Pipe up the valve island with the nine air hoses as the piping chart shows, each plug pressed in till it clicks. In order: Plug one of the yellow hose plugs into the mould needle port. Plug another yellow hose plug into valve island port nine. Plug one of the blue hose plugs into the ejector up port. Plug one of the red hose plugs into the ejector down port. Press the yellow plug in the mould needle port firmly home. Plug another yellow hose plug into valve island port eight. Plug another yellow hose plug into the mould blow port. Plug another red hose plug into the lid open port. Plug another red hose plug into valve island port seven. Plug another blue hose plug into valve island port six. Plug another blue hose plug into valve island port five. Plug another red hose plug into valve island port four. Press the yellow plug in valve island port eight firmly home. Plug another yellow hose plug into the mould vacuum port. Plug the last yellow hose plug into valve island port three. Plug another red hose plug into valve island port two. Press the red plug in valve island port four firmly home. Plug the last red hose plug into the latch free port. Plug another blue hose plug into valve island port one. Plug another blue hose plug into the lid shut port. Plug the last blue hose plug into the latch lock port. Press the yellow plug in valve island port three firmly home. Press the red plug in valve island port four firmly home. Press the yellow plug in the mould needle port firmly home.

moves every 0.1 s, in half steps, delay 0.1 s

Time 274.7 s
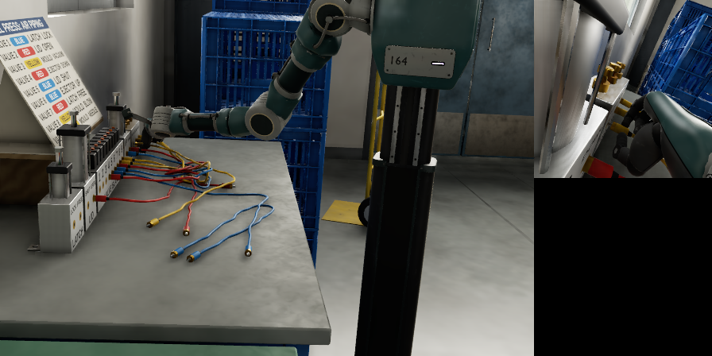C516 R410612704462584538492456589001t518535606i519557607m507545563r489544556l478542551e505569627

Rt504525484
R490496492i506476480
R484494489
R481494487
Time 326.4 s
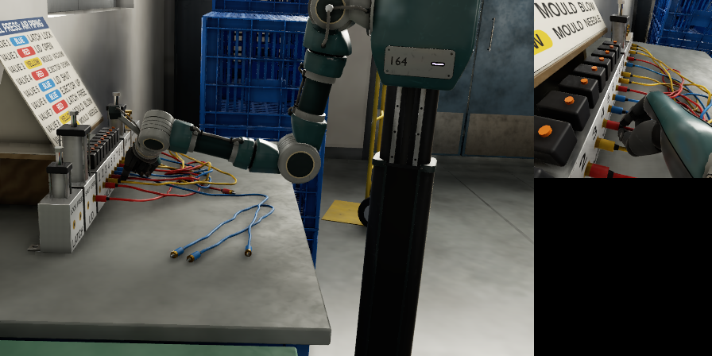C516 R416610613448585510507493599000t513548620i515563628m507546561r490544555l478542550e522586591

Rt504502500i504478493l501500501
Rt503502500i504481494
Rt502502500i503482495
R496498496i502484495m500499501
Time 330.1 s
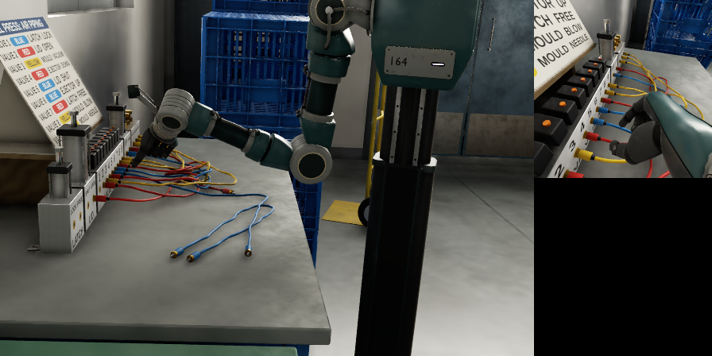C516 R426597615448585509506493600013t516527625i515566626m506543574r490540566l478539559e528587593

hold
hold
hold
R502498500t500499500i500501500
Rt500491502i499511502
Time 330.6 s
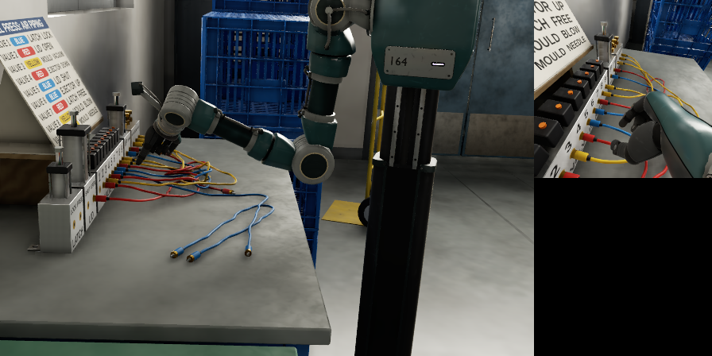C516 R428596615448585510507493600012t515528625i515566626m506543574r490540566l478539559e530587593

Rt499477502i499525501
Rt500466499i500534498
Rt501469496i501529496
Rt501480496
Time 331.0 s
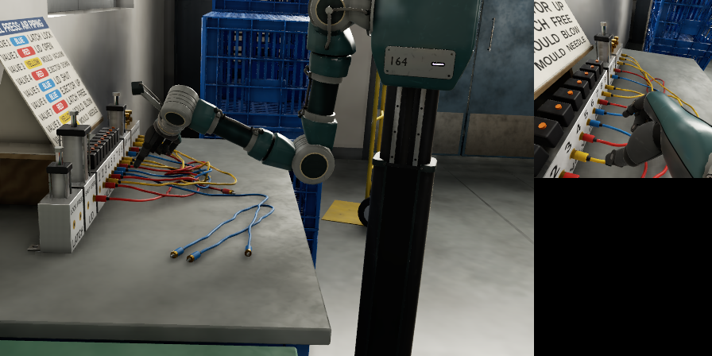C516 R428596615448585510507493600044t514508627i514589627m506544574r490540566l478539559e530587593

hold
hold
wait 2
B501504497
B504516490
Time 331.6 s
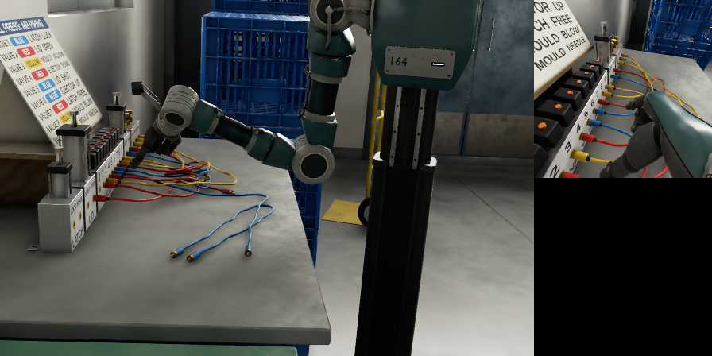C516 R428596615448585510507493600072t515488623i515606624m506544574r490540566l478539559e530587593

B508532479
B512547470
B515554466
B515553466
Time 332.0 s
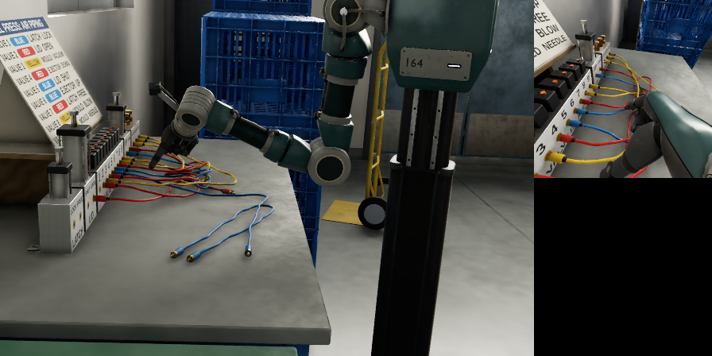C516 R441596617448585513513493599072t515488623i515606624m506544574r490540566l478539559e540587590

B512545471
B508530480
hold
hold
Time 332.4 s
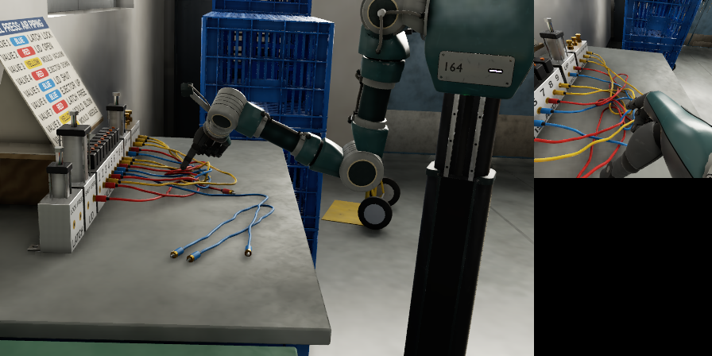C516 R459596617449585517520493598072t515488623i515606624m506544574r490540566l478539559e556587583

hold
hold
hold
hold
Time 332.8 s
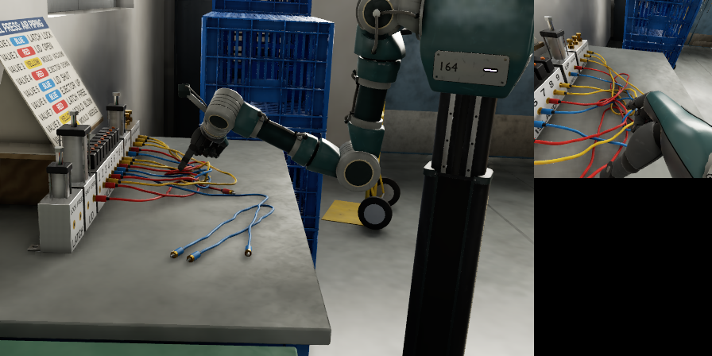C516 R457596618449585516519493598072t515488623i515606624m506544574r490540566l478539559e555587583

hold
hold
hold
hold
R502500500500498500500t500502501i500499500
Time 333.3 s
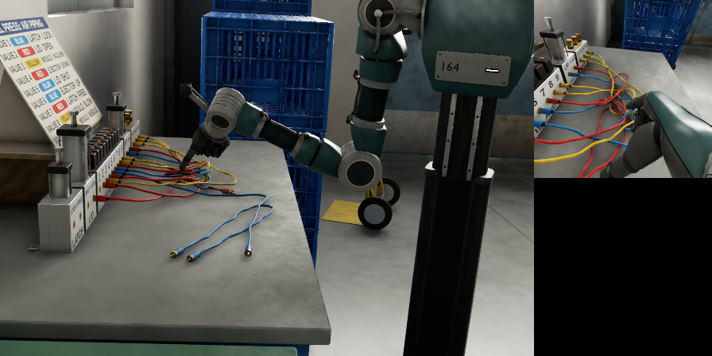C516 R457596617449585516519493598072t515488623i515606624m506544574r490540566l478539559e556587583

R506502504500482500500t500511502i500494502
R510504510498464498500t500516501i500489502
R513508517498444498500t500514499i500485500e568484577
R513510521498430498500t500510495i500488497e581470602
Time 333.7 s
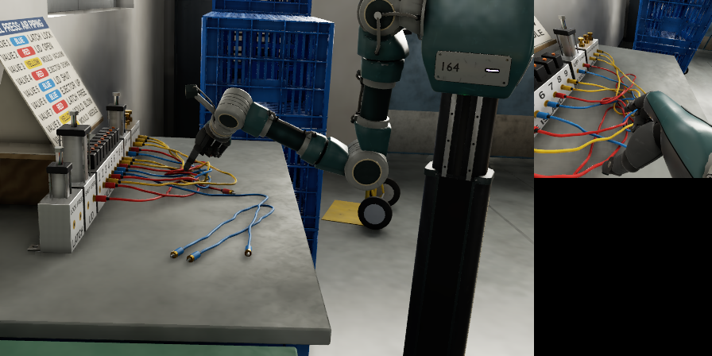C516 R458597618448585508504493600055t515500625i515597626m506544574r490541566l478539559e560587586

R515510525498420498500t500509489i500490491e586452624
R515510523498416498500t500511484i500489484e578432638
R515510523498412498500t501509486i501489485
R513510521500412496500t501511492i501490491
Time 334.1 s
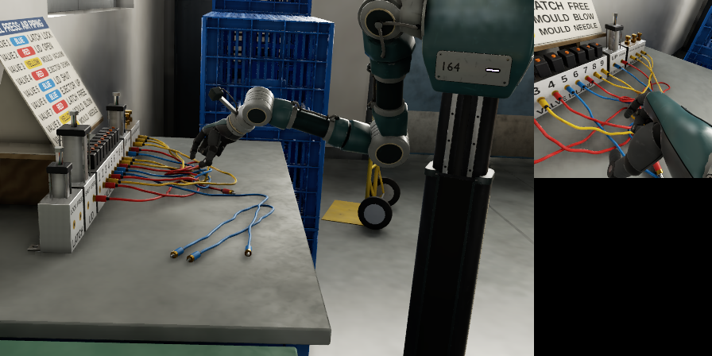C516 R461600621454587480451494587033t516514612i516580613m506544574r490541566l478539559e576578609

R513508519500416496500t501510497i501490497
R511508515500422498500i500495500
R509508514500432498500t501507500i501495500
R509506514500442498500t500499500i500499500e454380586
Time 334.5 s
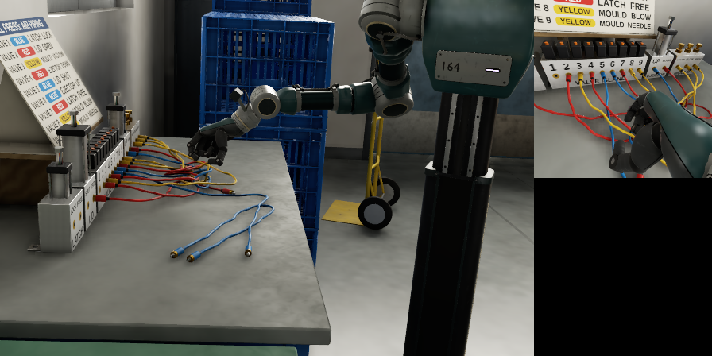C516 R464602624474588460412496548018t517524606i517570608m506544574r490541566l478539559e581554637

R507506512502448498500i500497499m500500498r500500498l500500499e460434544
R508508510502450498500t499498500i500497500m501500500r500499500l500500501e472494509
R508508508502442498500t500503500r500500501e471544483
R512510509502434498500t500502500i500499500m500500501r500500501e462572466
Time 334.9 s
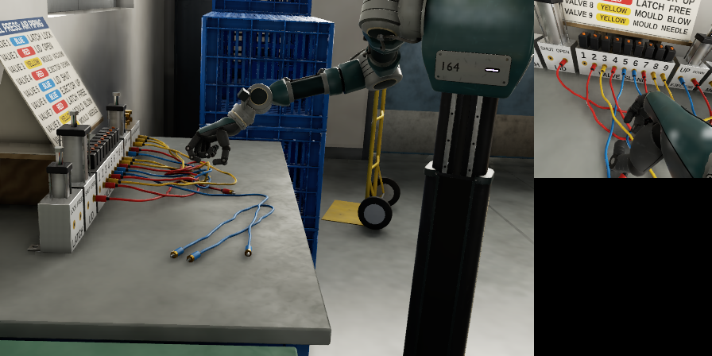C516 R466604627491589455401498514017t517524607i517567608m506544573r490540565l478539559e575539648

R512508509502424500500t500503499i500497499m500500499r500500499l501500499e440576461
R514510511502418500500t500502500i500499500m499500500r501500500l501500500e418558466
R514512511504416500500t500501499i500498499r500500499l501500499e401522485
R513514513504416500500t501500500i500501500m500500501r500500501e394490501
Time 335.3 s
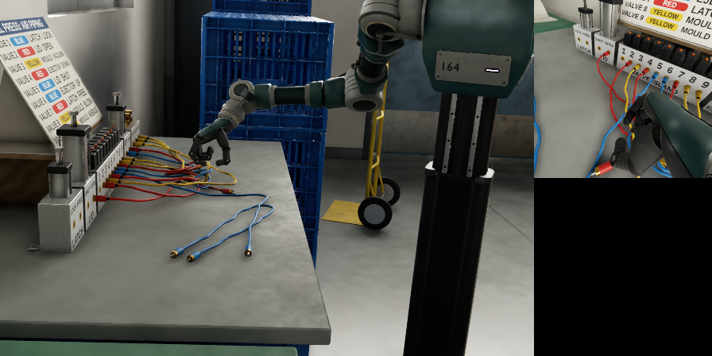C516 R469606630515589457407498463013t517527606i517565607m506543573r490540566l479539559e564552642

R513512513506420500500t501500500i500501500l500500501
R514514511504428500500l500500501
R512520507504446500500
R508530502502464500500
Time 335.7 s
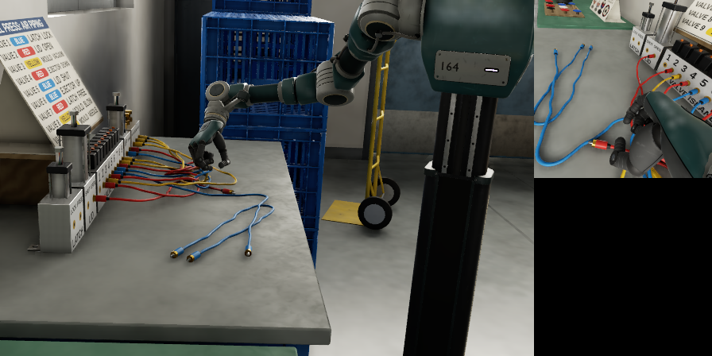C516 R472609633533590472438499422013t518527606i518566607m506543574r490540566l479539560e546549642

R506526500502482500500
R502514500502492500500
hold
hold
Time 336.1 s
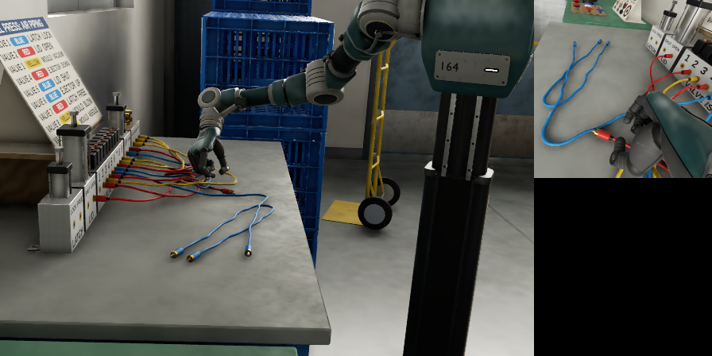C516 R473613634536590477448499415013t518527606i517566607m506543574r490540566l479539560e539549641

hold
hold
hold
R500498494
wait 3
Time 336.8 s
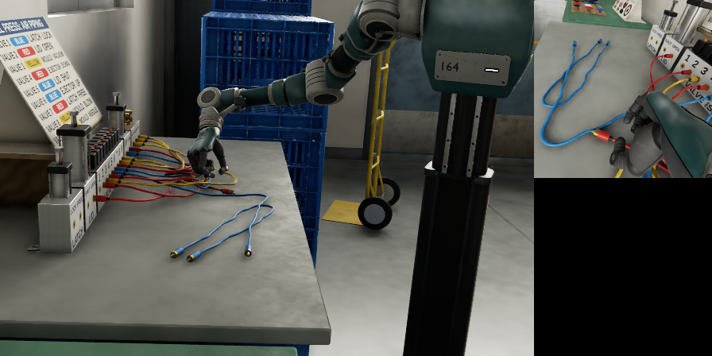C516 R473613634536591478448500415013t518527606i517566607m506543574r490540566l479539560e539549641

R512514493
R525528487
R531540485
R527540487502498500500
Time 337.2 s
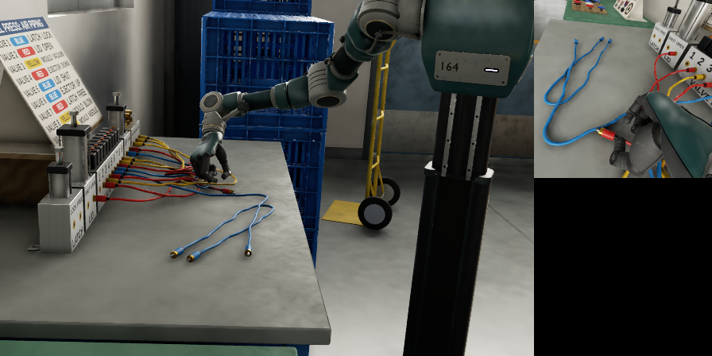C516 R476617632536591478448500415013t518527606i517566607m506543574r490540566l479539560e541550640

R518538491
R510532492
R504518494
Rl500500499
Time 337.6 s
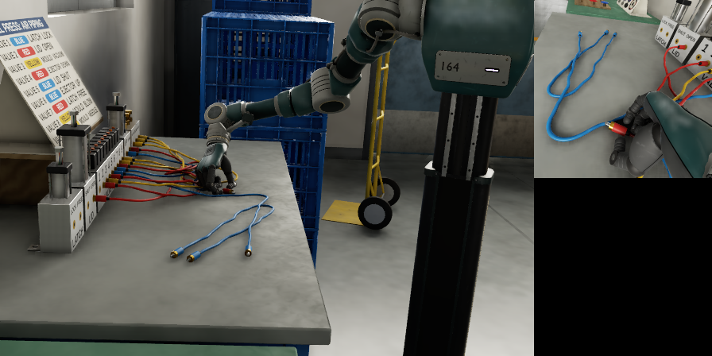C516 R478624631536591479448500414013t518527606i517566607m506543574r490540566l479539560e543553638

R504506498
hold
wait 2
Rt499505500i500496500
hold
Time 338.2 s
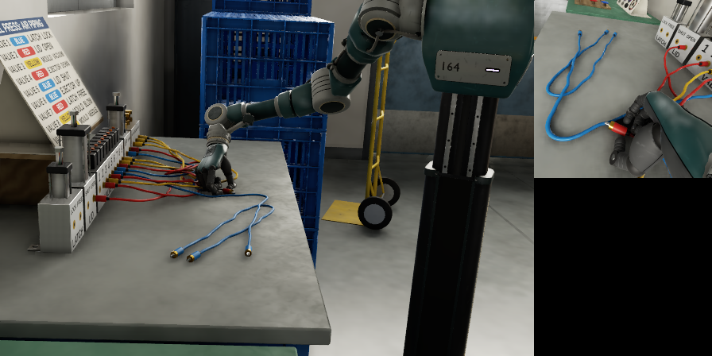C516 R478624631535591479449500414013t518527606i518566607m506543574r490540566l479539559e543554638

Ri500496500
Rt500502500i500495500l500500501
Rt500501500
Rt500501500i500495500
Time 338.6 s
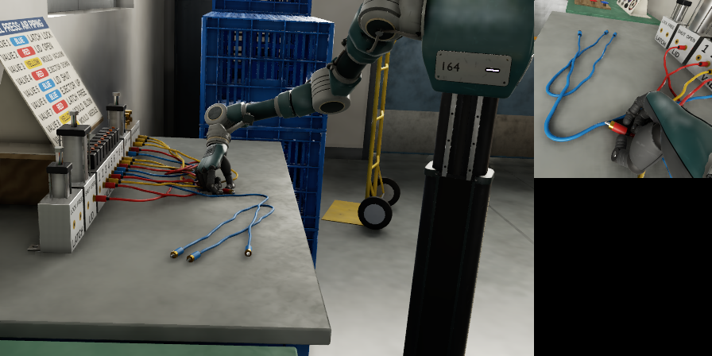C516 R478624631535591479449500414007t517532606i518564608m506543574r490540566l479539559e543554638

Rt500502500i501495500
Ri501494499
Rt500498500i500499499
Rt501503498i501495497m500500499r500500499l500501499
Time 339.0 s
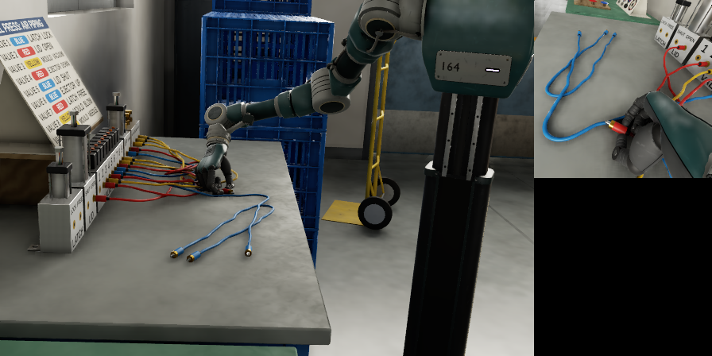C516 R478624631535591478448499414004t517533606i518561609m506543574r490540566l479539559e543554638

Rt501507497i502492496m500500497r500500497l500500498
Rt501510496i502489495l500500497
R504500500m500500497r500500497l500500497
R502492502m500500497r500500497
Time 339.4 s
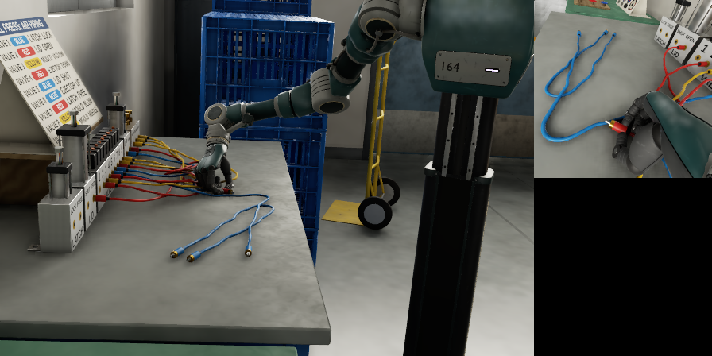C516 R478624631535591478448499414001t518535605i519559607m506544572r490540564l479539558e543554638

R492486510498500494500t501508496m500500497r500500497l501501498
R475486517494500490500i502491496m500500497r500500497l501501498
R459472522493500488500t501509496m500500497r500500497l500501498
R455448522493500486500
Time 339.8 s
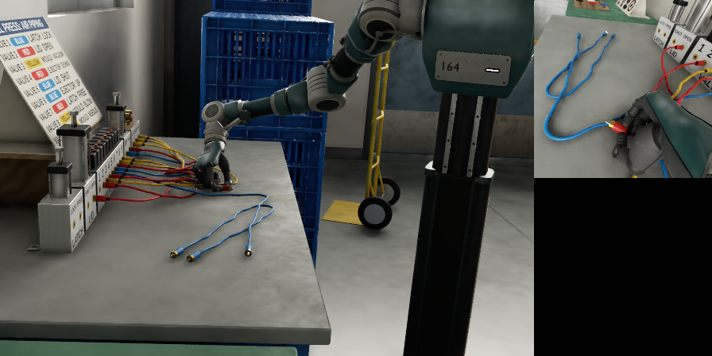C516 R477622632537590478448500414001t518535606i518558607m506544569r490540561l479540555e538552638

R465442516494500490500i501490495m500500497r500501497l500500498
R484462505
hold
Rt501510495m500501498r499501499l500501499
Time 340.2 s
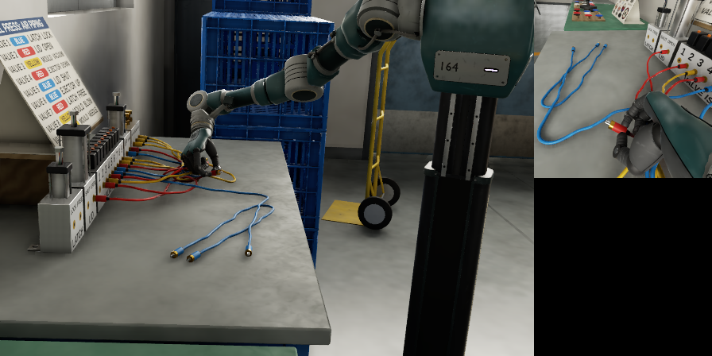C516 R469614637544586473448500415001t518535606i519558607m506544565r490540558l479540553e526546637

hold
hold
R504500494m500501499r500501499l500501499
R517500485500504500500
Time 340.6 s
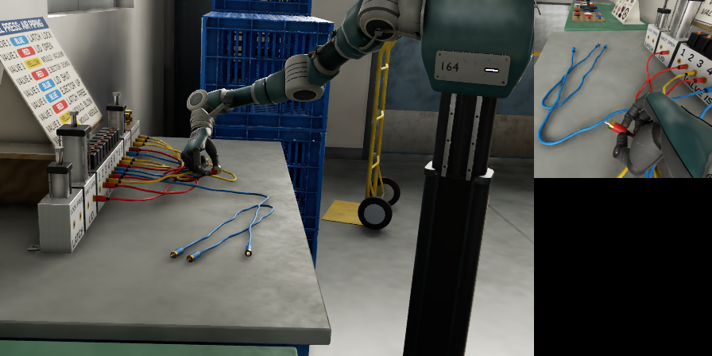C516 R469613637544586473448500414001t517535606i518558608m506545563r490541557l479541551e526546637

R531502471500510500500
R548504456500516500500
R561506445500520500500
R567506437500524498500e614528507
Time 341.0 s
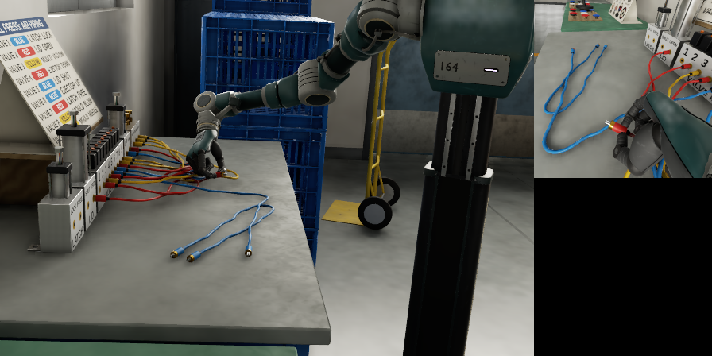C516 R473614633543586472445500417002t517535606i518558607m506545563r490542556l478542551e537550639

R569506433500524498500e612524501
R569508431498524500500e609522491
R569508431498524500500
R565508429498526498500
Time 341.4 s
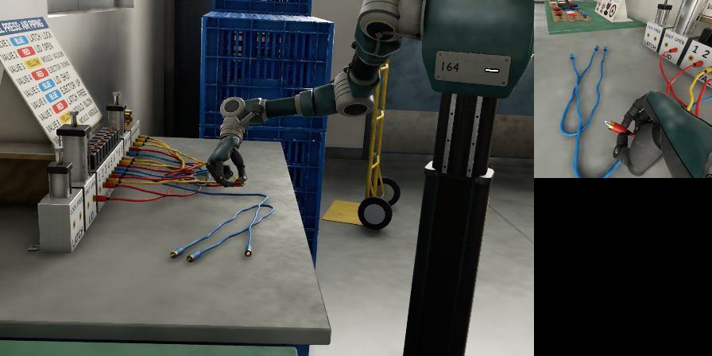C516 R487616619538586465431501427002t517535606i518558607m506545563r490542556l478542551e561555639

R562508425500526498500
R550506418500528500500
R540502412500528502500e577504472
R524500407500528502500e554484495
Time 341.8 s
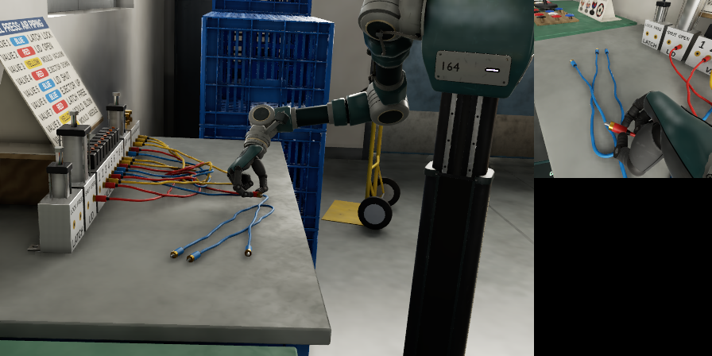C516 R499617604531585458419501441002t517535606i518558607m506545563r490542556l478542551e581558633

R514498407500526500500e531466517
R505496404500526500500e511464527
R499496404502528500500e499480516
R495496402502528500500e494498504
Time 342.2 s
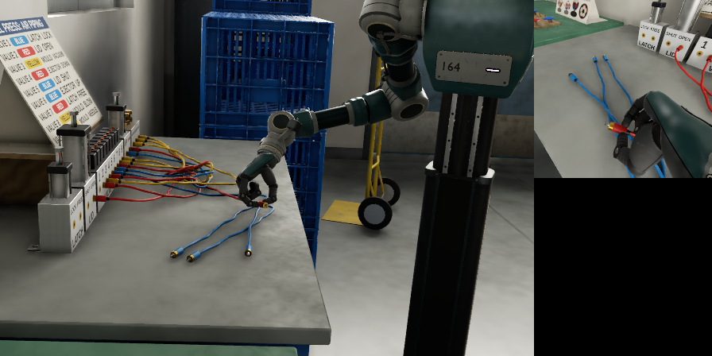C516 R502617585523585453410501457002t517535606i518558607m506545563r490542556l478542551e589554635

R495494402502526502500e499522484
R495494402502526502500e504540464
R494494406502526500500e511554444
R494494414502524500500e509552440
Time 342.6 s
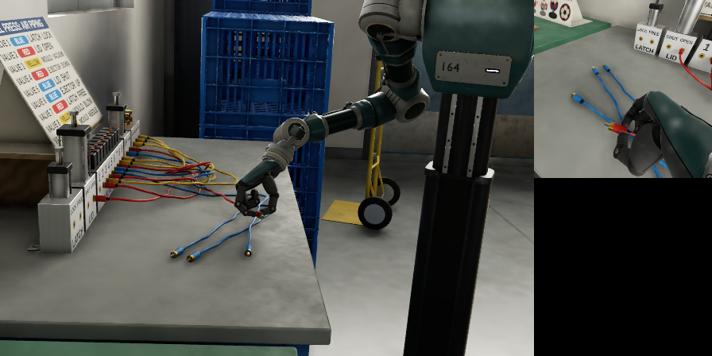C516 R500616566514586451403501474002t517535606i518558608m506545563r490542556l478542551e589557632

R496496424502522500500e505546444
R497498438502518500500e502536456
R498498452502514500500e500528466
R499498472e499516480
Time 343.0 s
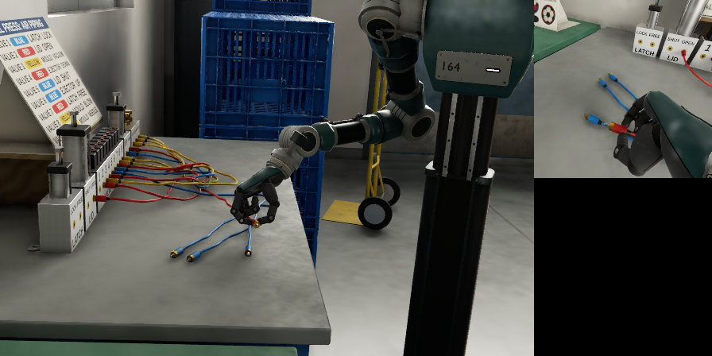C516 R499615551506586450401501489001t516535606i518558608m506545563r490542556l478542551e590566621

hold
R500500498
hold
hold
hold
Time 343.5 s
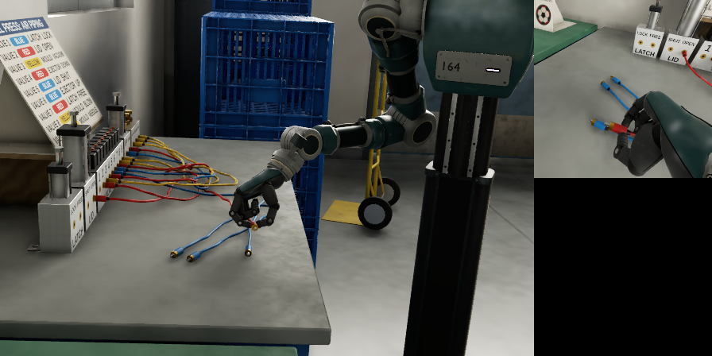C516 R498615547505587450400501492001t517535606i518558608m506545563r490542556l478542551e590568618

Rt503513493i503488493m500500501r500501500l500500501
Rt504521487i504480487m500499501r500501501l500499501e479488529
Rt505527481i504475481e457476554
R500500500t506527480e445468567
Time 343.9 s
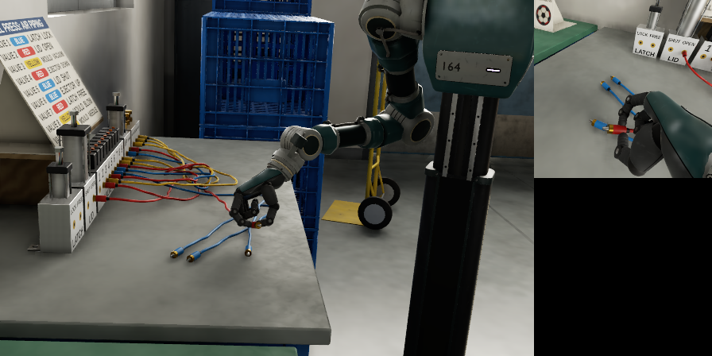C516 R498615547505587450400501492000t515536606i523557607m506545563r490543557l478542552e589567620

Rt508527480i503475480r500500499l500500499e441466561
R500500498i505475480m500501499e439464557
R500498496500500502500e438464549
R497498484500506500500e453488522
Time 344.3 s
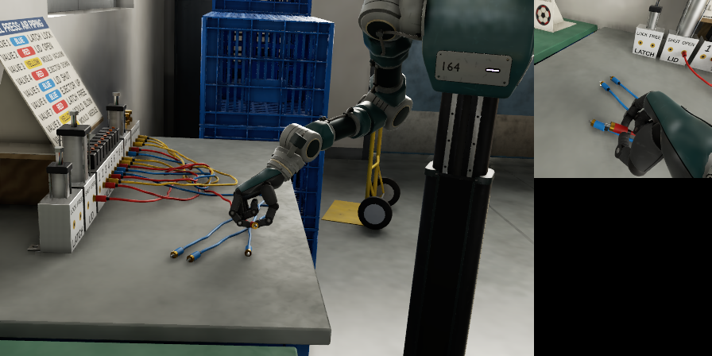C516 R498615548505587450400501492000t515536606i519557608m506545563r490543556l478541551e578561632

R492494466500514498500e473522487
R483492441502526498500e480558447
R476492425504534498500e472576423
R458492422504540496500e448576411
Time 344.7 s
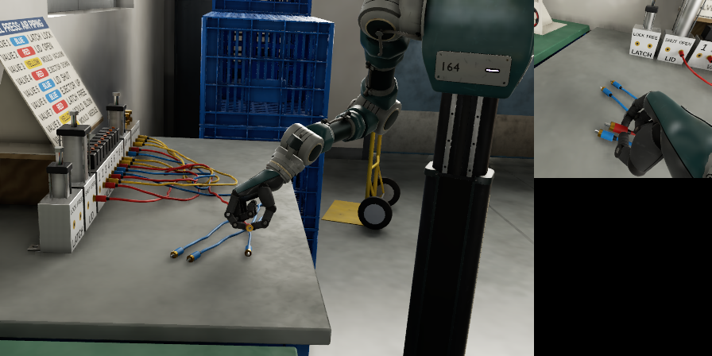C516 R495614540499587451400501504000t516536606i519557608m506545563r490543556l478541551e572563631

R439492431504544496500e422566412
R422488448502546498500e418554412
R411488468502546498500e434548409
R407488482500544498500e448540407
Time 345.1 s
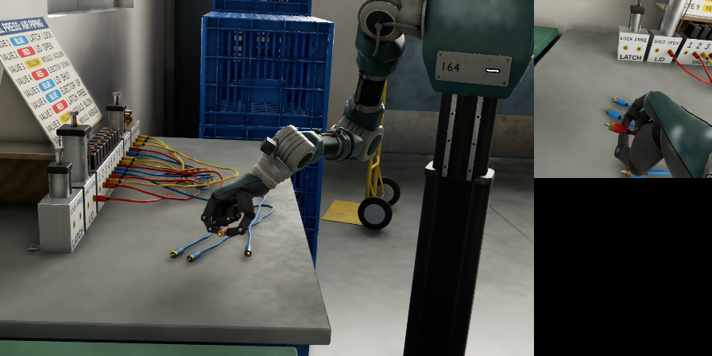C516 R482612528487588454406503533000t516536606i519557608m506545563r490543556l478541551e559577614

R406488488500542498500e450532408
R408488490500540498500e448522409
R406488492500540500500e451518402
R406488494500542498500e453512396
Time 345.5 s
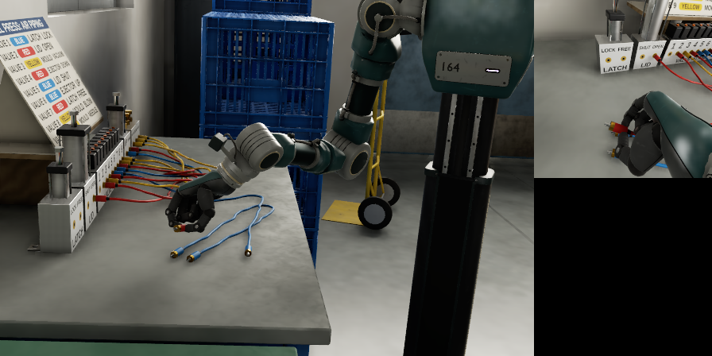C516 R462610526476588459419505559000t516536606i519557608m506545563r490543556l478541551e549583596

R408490500500546498500e445504395
R411490514502554494500e439492403
R416494532502562492500e432482409
R424494548503568488500e428474414
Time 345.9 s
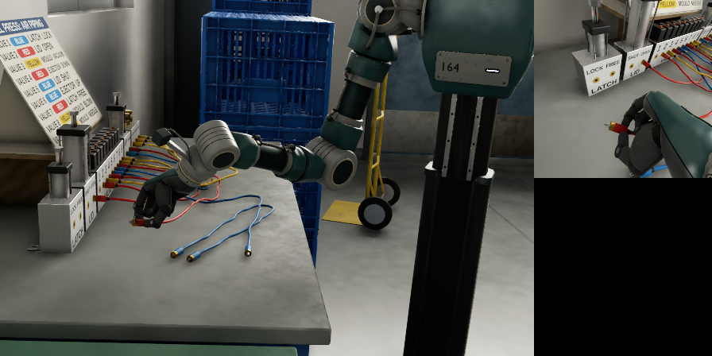C516 R445608527467589468439506579000t516536606i519557608m506545563r490543556l478541551e538584576

R431500559501572486500e426466422
R441504561501566486500
R449508556499558488500
R462516538498540492500
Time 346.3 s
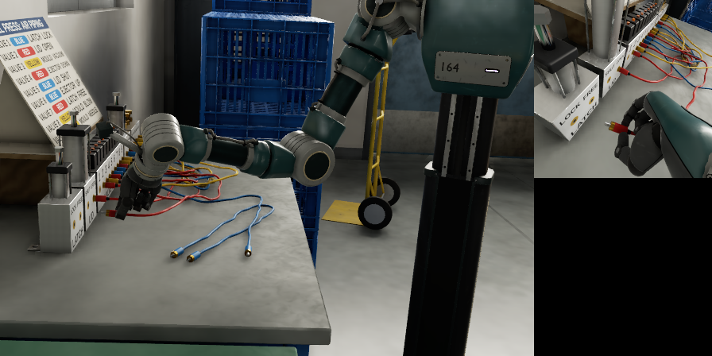C516 R429609540464592486487510599000t516536606i519557608m506545563r490543556l478541551e524578561

R471524521500522496500
R486524507500508498500
hold
hold
